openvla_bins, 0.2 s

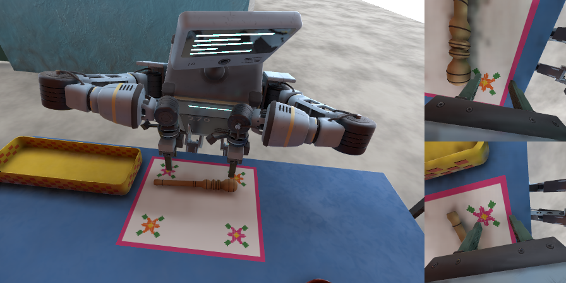R -146 67 794, -6 76 65, 8 -64 76, 60. L 69 90 787, -7 76 65, 10 -64 76, 60. Base. Camera 608, 6 -76 -65

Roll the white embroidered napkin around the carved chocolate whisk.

124 135 135 128 127 127 140 126 135 136 128 126 127 139 128 128 128
